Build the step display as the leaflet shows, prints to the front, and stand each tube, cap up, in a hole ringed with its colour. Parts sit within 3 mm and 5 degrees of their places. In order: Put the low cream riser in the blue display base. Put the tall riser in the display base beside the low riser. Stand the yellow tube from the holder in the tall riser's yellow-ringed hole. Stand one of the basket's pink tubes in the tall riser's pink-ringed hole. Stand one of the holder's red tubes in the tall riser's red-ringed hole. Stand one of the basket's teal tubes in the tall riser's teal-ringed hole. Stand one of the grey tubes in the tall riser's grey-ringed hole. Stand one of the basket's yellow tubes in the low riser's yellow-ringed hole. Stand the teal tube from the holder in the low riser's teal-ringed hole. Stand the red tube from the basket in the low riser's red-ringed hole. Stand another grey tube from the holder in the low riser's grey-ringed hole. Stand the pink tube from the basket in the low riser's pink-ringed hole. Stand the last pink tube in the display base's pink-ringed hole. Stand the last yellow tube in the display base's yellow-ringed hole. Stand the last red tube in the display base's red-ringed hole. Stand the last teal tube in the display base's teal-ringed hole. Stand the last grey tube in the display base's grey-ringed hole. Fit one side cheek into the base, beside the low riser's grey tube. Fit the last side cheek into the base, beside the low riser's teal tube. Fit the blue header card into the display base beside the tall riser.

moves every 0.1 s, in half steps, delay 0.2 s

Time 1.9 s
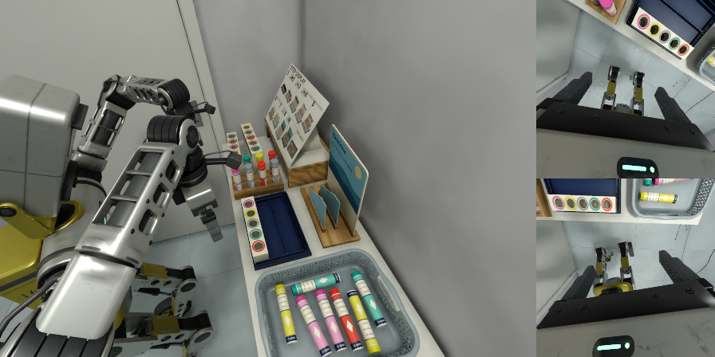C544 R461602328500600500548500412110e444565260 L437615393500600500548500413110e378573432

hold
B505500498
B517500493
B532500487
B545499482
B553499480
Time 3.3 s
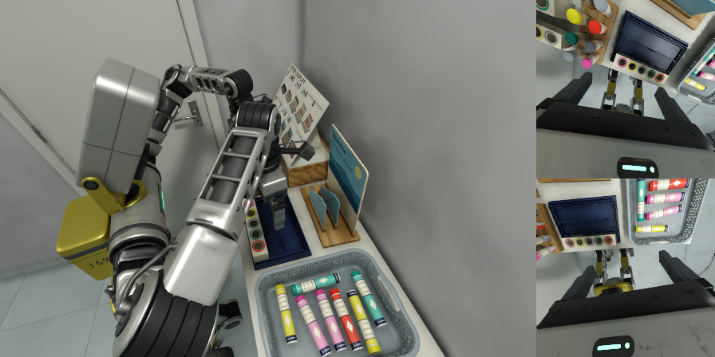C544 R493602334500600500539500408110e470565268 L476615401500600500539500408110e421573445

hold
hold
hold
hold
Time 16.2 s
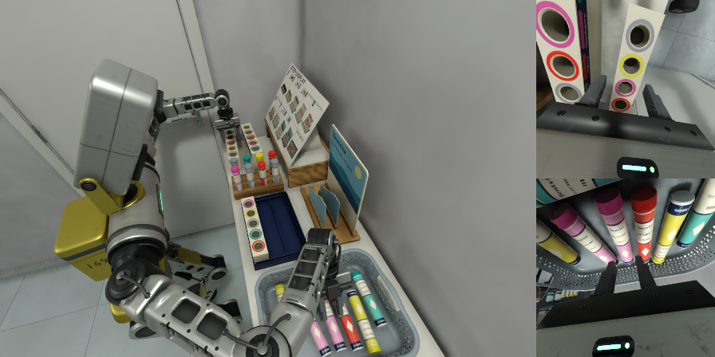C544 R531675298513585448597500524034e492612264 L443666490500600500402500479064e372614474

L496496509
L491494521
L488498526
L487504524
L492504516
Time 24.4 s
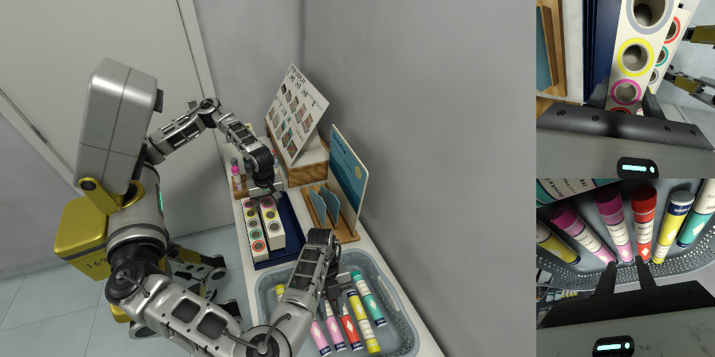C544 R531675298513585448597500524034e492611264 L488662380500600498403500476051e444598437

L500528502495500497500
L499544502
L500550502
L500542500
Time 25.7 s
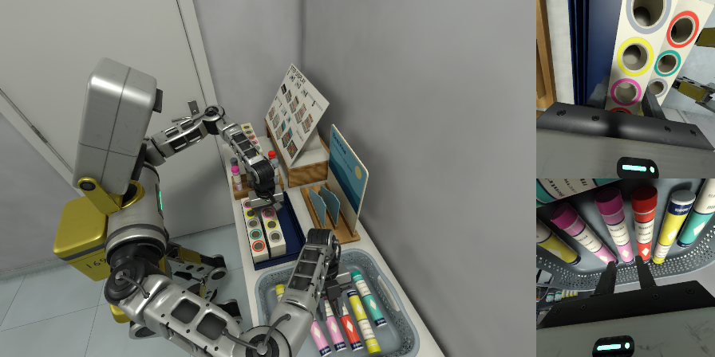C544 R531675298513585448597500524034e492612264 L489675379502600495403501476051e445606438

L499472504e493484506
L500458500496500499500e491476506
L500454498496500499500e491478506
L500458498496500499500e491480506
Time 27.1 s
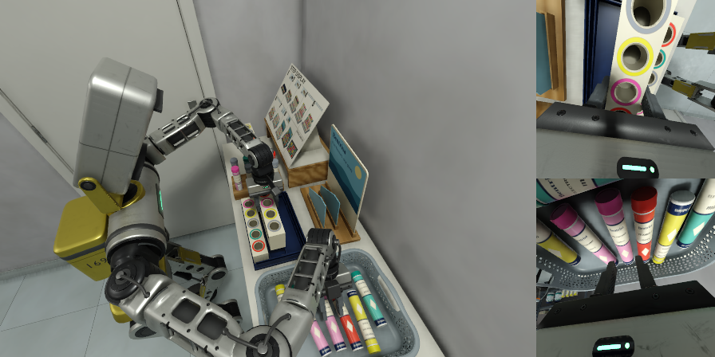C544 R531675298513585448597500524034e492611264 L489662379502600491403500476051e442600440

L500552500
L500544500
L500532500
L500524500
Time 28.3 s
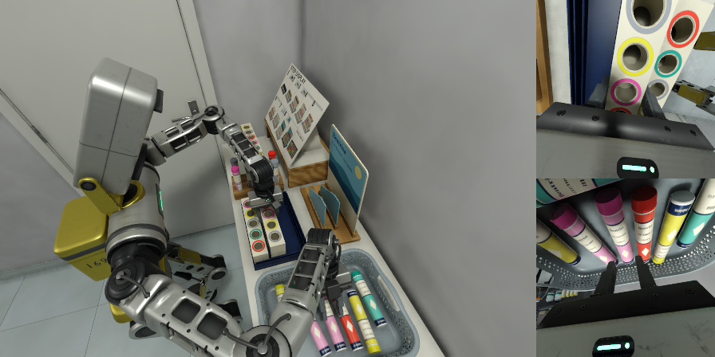C544 R531675298513585448597500524034e492612264 L488677379503600490403500476051e444607440

L500500500502500500500
hold
L500496500
L500486502
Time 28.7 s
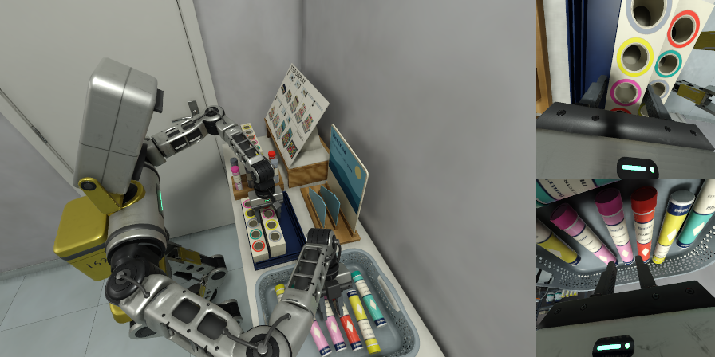C544 R531675298513585448597500524034e492612264 L488677379503600491403500476064e444607440

L499470504
L498446507
L497428511
L494424526
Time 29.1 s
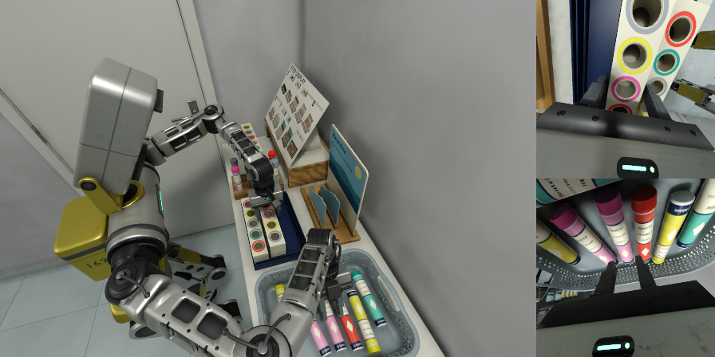C544 R531675298513585448597500524034e492612264 L488672380503600491403500476064e443604441

L490428550e466462529
L483438580502500501500
L478450604502498501500
L476466619502498501500
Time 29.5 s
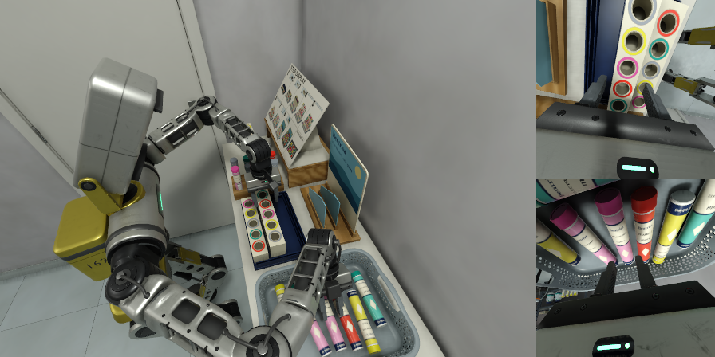C544 R531675298513585448597500524034e492612264 L487656388503600491403501476064e435597448

L476478626504498501500e428496557
L476488628
L476492626504498501500
L474498628505498503500
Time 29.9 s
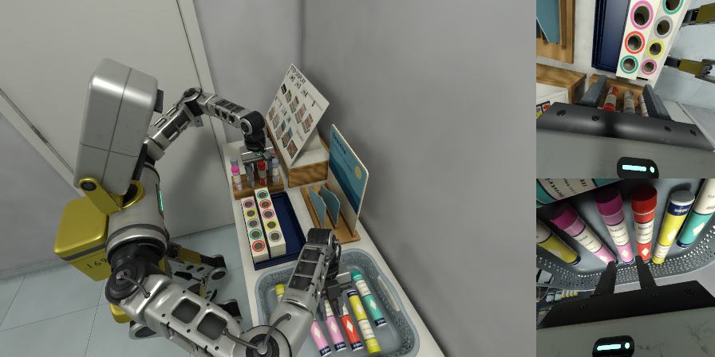C544 R531675298513585448597500524034e492612264 L482649414503600494403501475064e419597461

L475498630e441508529
L474498628504498501500
L474498628504498501500
L476500628505498503500
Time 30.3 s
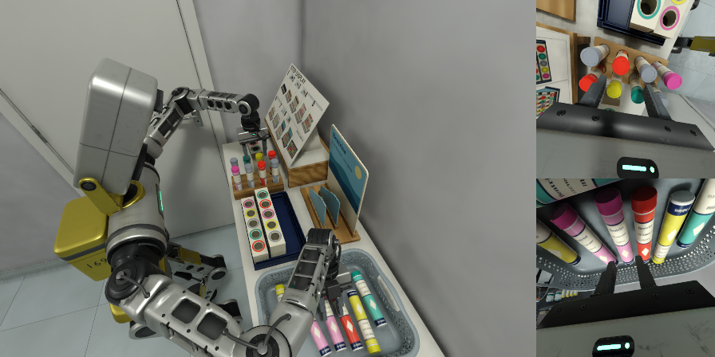C544 R531675298513585448597500524034e492612264 L476648443501600496404500474064e406600468

L476500628504498501500
L476504628504498501500e477508508
L475512624504498501500e483504504
L480524602
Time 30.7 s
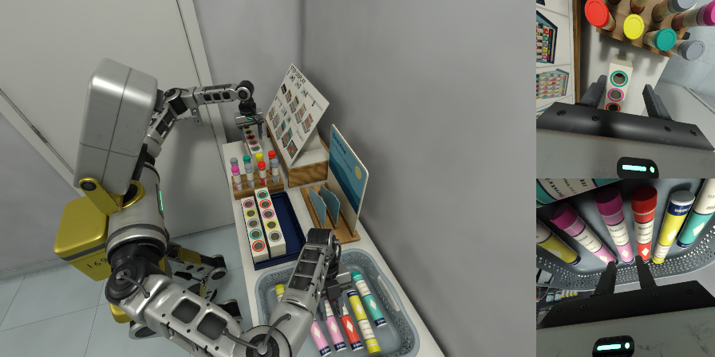C544 R531675298513585448597500524034e492612264 L471648470501600498404500472064e398603471

L486534576
L493536545
L499532519
L501518506
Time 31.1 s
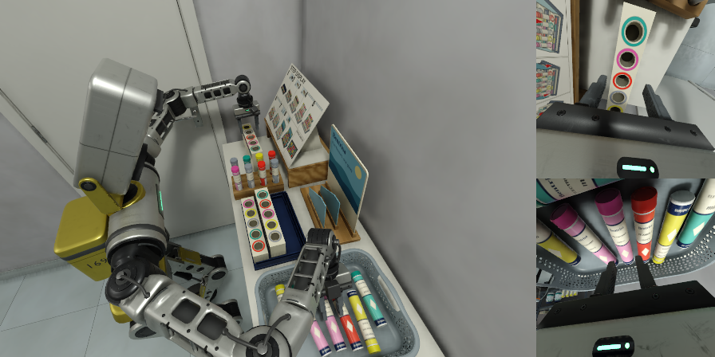C544 R531675298513585448597500524034e492612264 L467654491500600499404500472064e397606472

hold
L500500500
hold
hold
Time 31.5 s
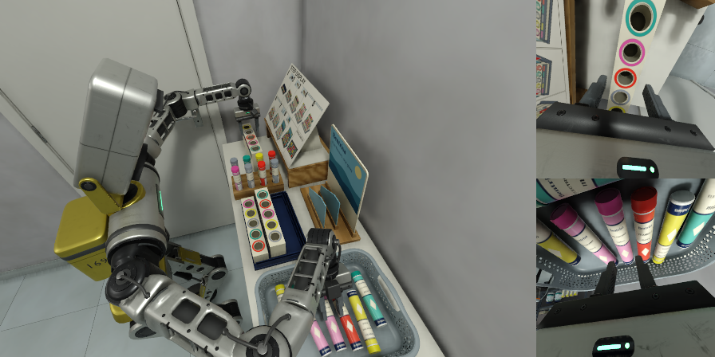C544 R531675298513585448597500524034e492612264 L466657492500600500404500472064e397606472

L500514502
L500532502
L500548502
L500554500
L500546500
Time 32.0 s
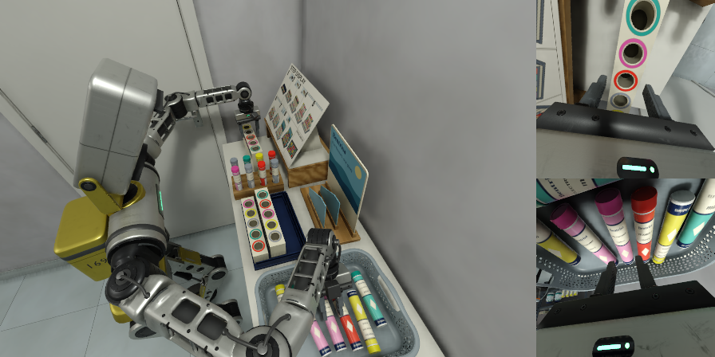C544 R531675298513585448597500524034e492612264 L467664492500600500404500472064e397609472

L500532500
L500516500
L500506500
hold
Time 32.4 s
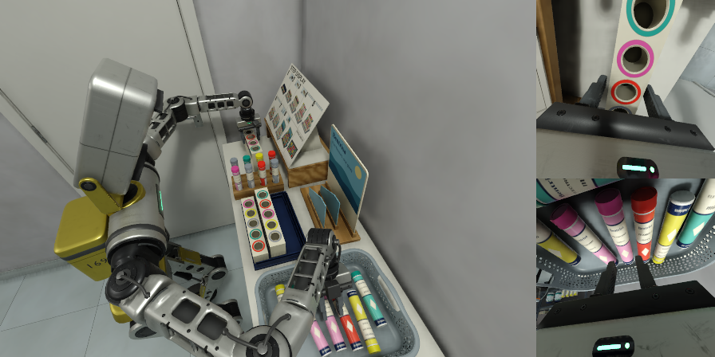C544 R531675298513585448597500524034e492612264 L467671492500600500404500472064e397612473

hold
L500500500500500500460
L500500500500500500460
L500500500500500500460
L500500500500500500490
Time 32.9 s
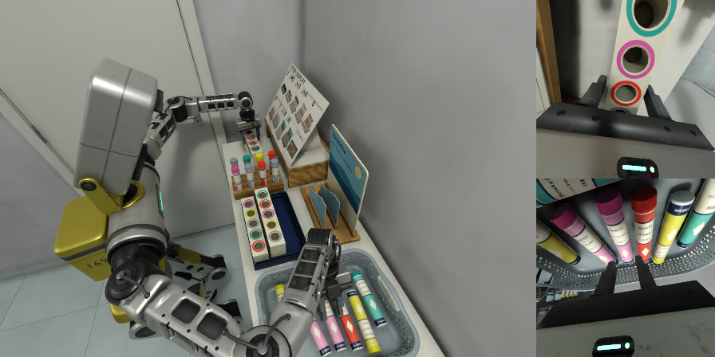C544 R531675298513585448597500524034e492612264 L467671492500600500404500472051e397612473

L500496500500500500490
L500484500500500500490e498488499
L500464500e500480498
L501430498
L503400495
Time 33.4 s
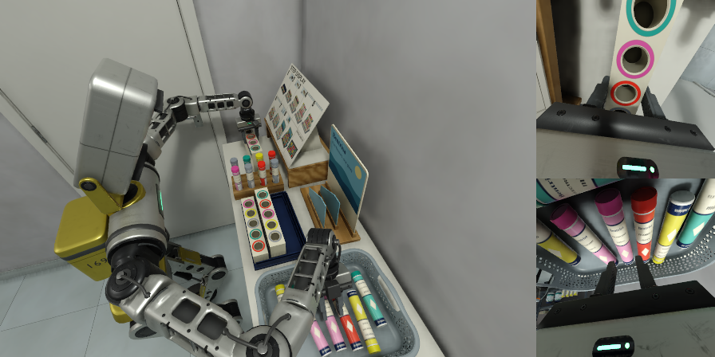C544 R531675298513585448597500524034e492612264 L467669492500600500404500472051e397609473

L505378486
L508372475500502502500
L514378457e522448482
L520392439500502500500e524448480
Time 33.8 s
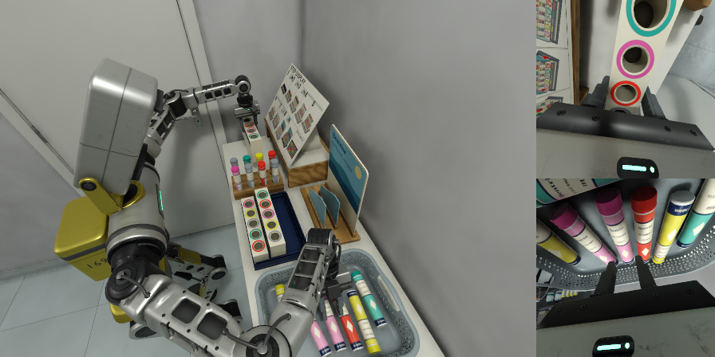C544 R531675298513585448597500524034e492612264 L467646490500600500404500472051e399602471

L526424421e524462482
L533456407e527474483
L538480389e531480482
L543494376e538486480
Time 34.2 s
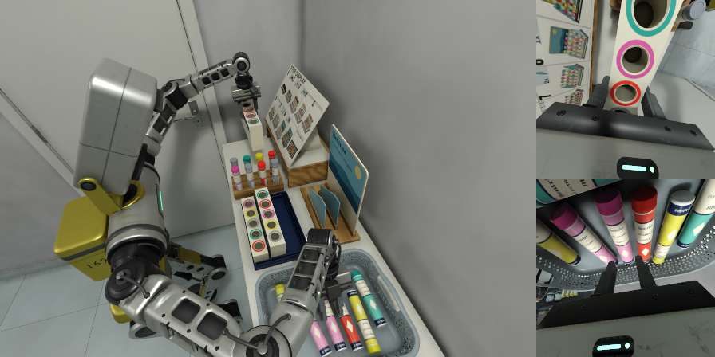C544 R531675298513585448597500524034e492612264 L472626476500600500404500473051e404593467

L546502369500502500500e547486474
L546504369e553482466
L544502370498502500500
L544502370
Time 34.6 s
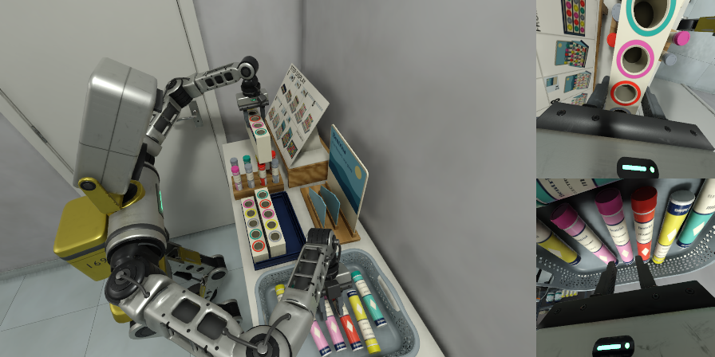C544 R531675298513585448597500524034e492612264 L481625449500600501404500474051e415589461

L544502370
L546502369500502498500e566484434
L546504369e564480424
L544506372
